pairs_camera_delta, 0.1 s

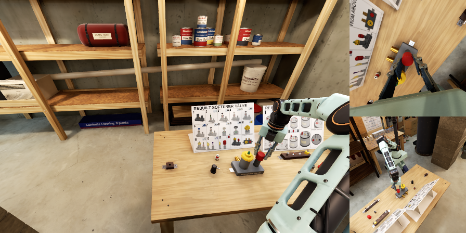R 459 195 732, 0 83 56, 75 36 -55, 36. Base. Camera 697, 0 -83 -56

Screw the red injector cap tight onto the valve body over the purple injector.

position x=+0 y=+1 z=+2 rotation rx=+0.0 ry=+21.4 rz=+14.3 grip=-36 | base forward=+0 left=+0 turn_left=+0.0
